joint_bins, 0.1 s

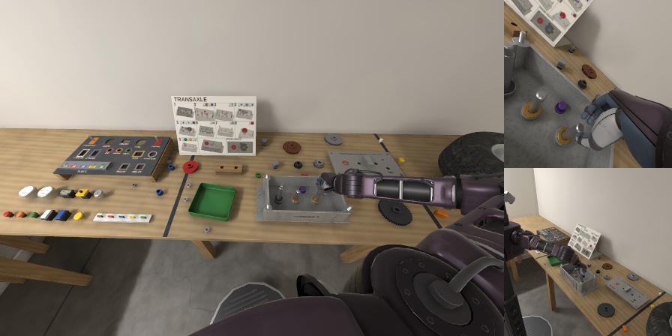R joints 78 92 -118 119 21 -43 87, 364 -404 114, 0 0 -100, 93 -37 0, 21, tips 12 22 105, 20 56 105, 5 56 106, -9 35 53, -18 33 48. Torso joints 804. Base. Head -20 50. Camera 123 -30 671, 60 -22 -77, -34 -94 0

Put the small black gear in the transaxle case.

130 132 133 132 137 125 119 68 128 128 128 128 128 128 128 128 128 128 128 128 128 128 128 128 128 128 128 128 128
